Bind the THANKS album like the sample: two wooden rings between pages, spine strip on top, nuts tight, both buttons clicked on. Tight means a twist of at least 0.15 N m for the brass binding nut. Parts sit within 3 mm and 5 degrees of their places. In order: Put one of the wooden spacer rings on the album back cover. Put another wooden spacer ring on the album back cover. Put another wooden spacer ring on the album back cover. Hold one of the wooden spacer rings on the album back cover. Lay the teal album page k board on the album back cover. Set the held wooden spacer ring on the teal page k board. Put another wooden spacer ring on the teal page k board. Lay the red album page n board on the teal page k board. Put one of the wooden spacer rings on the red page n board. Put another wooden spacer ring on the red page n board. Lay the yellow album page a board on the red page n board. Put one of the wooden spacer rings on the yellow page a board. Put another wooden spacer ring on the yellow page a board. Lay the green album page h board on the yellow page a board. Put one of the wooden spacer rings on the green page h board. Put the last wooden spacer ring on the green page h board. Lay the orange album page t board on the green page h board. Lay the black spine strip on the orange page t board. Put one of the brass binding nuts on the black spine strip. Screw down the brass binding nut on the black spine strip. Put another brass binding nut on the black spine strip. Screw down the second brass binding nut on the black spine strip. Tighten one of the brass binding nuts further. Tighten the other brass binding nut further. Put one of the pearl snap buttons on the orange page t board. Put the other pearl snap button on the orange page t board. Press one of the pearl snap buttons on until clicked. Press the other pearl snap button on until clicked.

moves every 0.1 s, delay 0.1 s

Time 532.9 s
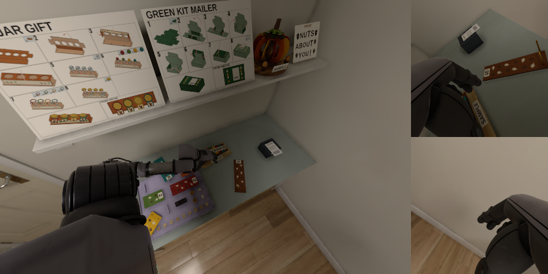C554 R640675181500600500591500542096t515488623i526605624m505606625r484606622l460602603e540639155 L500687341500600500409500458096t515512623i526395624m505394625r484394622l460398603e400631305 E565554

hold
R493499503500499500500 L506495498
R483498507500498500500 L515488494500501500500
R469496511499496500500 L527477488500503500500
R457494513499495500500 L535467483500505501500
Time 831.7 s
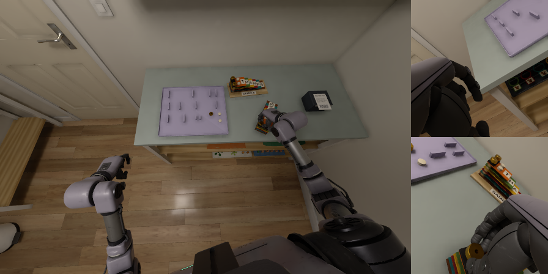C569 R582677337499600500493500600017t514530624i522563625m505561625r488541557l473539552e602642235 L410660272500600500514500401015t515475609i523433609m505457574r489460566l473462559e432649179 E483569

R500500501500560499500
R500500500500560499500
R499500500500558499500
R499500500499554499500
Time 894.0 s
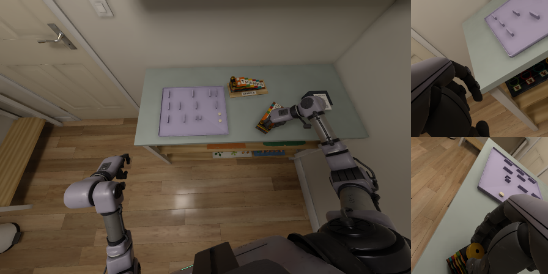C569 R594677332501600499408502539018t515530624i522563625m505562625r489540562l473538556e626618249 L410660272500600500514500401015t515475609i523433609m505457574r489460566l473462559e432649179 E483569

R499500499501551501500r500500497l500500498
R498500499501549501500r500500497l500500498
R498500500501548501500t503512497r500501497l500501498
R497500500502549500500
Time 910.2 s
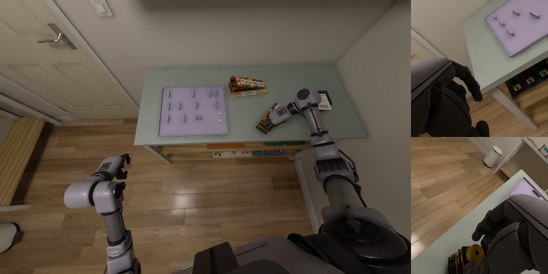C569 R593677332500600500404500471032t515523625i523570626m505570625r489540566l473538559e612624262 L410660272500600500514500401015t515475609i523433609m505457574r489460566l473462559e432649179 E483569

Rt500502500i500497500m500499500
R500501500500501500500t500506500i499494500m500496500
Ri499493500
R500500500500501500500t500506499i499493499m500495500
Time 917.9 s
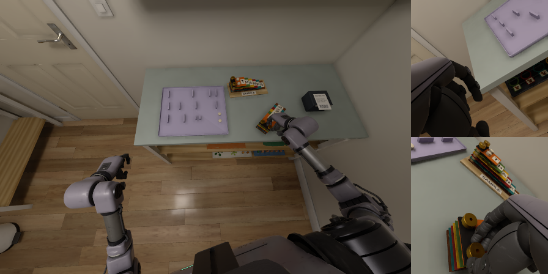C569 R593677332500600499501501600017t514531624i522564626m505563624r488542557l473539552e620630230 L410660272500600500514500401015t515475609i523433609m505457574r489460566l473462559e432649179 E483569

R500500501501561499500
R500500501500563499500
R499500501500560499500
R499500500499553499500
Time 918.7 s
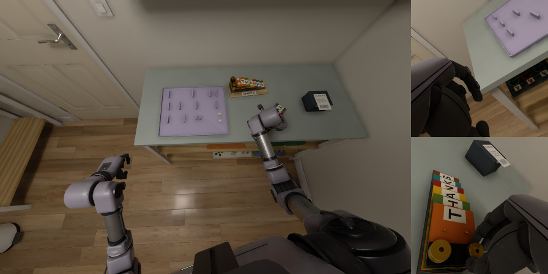C569 R593677332500600500596500529017t515531625i522564626m505563624r488543555l472540551e579648245 L410660272500600500514500401015t515475609i523433609m505457574r489460566l473462559e432649179 E483569

Rt502508497i499493498m500498499
hold
hold
R501500500t501505499i500497499m500499500
R502499501t500500501i500501500m500500501
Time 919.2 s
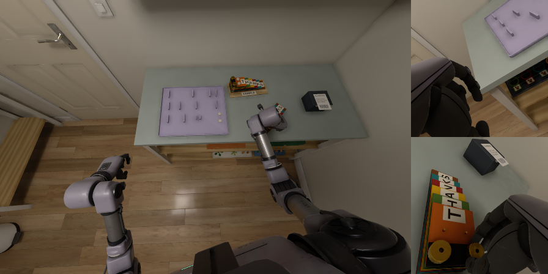C569 R593677332500600500596500529018t515531624i522564626m505563624r488543555l472541551e579648245 L410660272500600500514500401015t515475609i523433609m505457574r489460566l473462559e432649179 E483569

Rm500501500
Rt500501500i500501500
R500498500500498500500t500500499i500501500m500502499
R500496500500495500500i500502500m500502500
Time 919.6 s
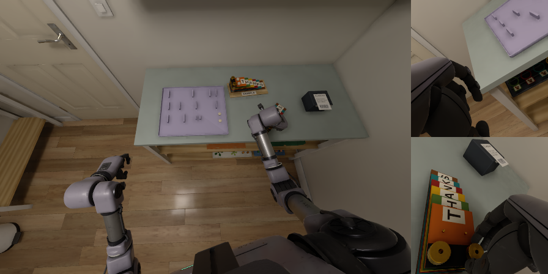C569 R593677332500600500595500530021t515529625i522565626m505564624r488543555l472541551e580648245 L410660272500600500514500401015t515475609i523433609m505457574r489460566l473462559e432649179 E483569

R501494500500484500500t500495499i500505500m500505500r500500501
R501493500500471500500t500493500m500505501r500498505l500498504
R501495499500457500500t500495500r500499505l500499504
R500498499500446500500t500499500r500499505l500499504
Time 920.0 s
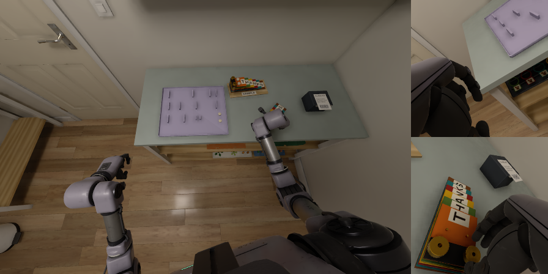C569 R594675332500600500578500563032t515523624i523570626m505569625r488541559l473539554e589647238 L410660272500600500514500401015t515475609i523433609m505457574r489460566l473462559e432649179 E483569

R500500500500440501500r500499506l500499504
R500500500500437501500l500499504
R499499499500438501500l500499503
R499499499500440501500l500499502
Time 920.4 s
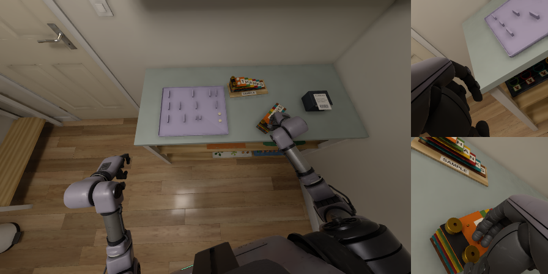C569 R594675332501600499503501600031t515524624i523570626m505570625r489540565l473538559e620630230 L410660272500600500514500401015t515475609i523433609m505457574r489460566l473462559e431649179 E483569

R499499500500445502500r500500501
R501499501500450502500
R501500501500453501500
R501500500500453501500
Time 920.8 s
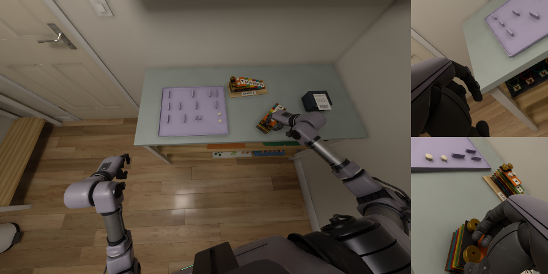C569 R593675332501600500436501577031t515524624i523570626m505570625r489540566l473537559e634612238 L410660272500600500514500401015t515475609i523433609m505457574r489460566l473462559e432649179 E483569

R500499500500453501500
R500499500499448501500
R499499501499443501500
R498500501499447501500
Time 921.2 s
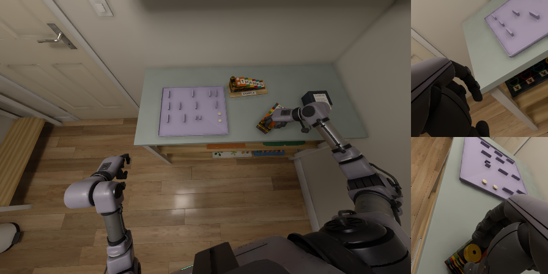C569 R594675332500600501400500506031t515524624i523570626m505570625r489540566l473537559e625618251 L410660272500600500514500401015t515475609i523433609m505457574r489460566l473462559e432649179 E483569

R498501500499455501500
R499505499499472500500
R499508499499485500500
R500507499
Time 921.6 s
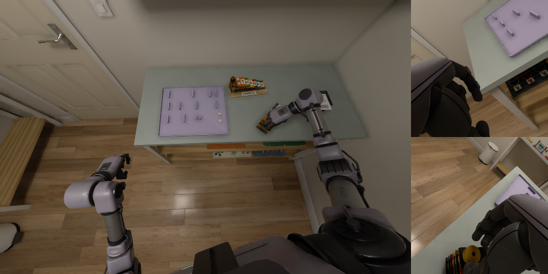C569 R593677332499600501404500471031t515524624i523570626m505570625r489540566l473537559e612624262 L410660272500600500514500401015t515475609i523433609m505457574r489460566l473462559e432649179 E483569

hold
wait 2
Ri500498500m500499500
R501500500500501500500t500504500i499494500m500496500
Rt500507500m500495500
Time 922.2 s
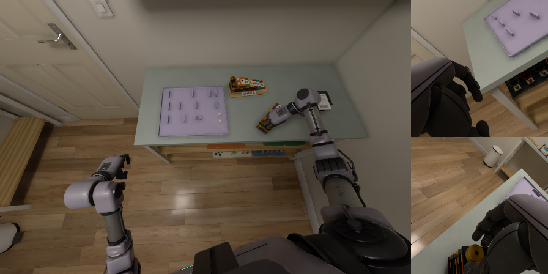C569 R593677332500600500404500472029t515525624i522568626m505568625r489540566l473537559e612624262 L410660272500600500514500401015t515475609i523433609m505457574r489460566l473462559e432649179 E483569

R501500500500502500500t500504500i499494500m500495500
Rt500501500i500495500m500495500
R499500500500504500500i500498500m500499500
R499500500500515500500t501506499i500497499m500499499r500500499l500500499
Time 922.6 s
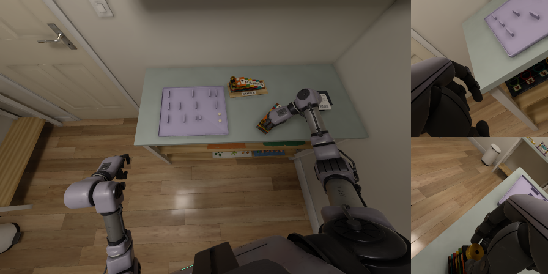C569 R593677332500600500404500474021t515527624i522563626m505563625r489540566l473537559e612624262 L410660272500600500514500401015t515475609i523433609m505457574r489460566l473462559e432649179 E483569

R500500500500529500500t501512497i500496498m500498498r500500497l500500498
R500501499500543500500t501514496i500494498m500496498l500500497
R500501499500553500500r500500497
R499500499500556500500i499492498m500495499r500500497l500500498
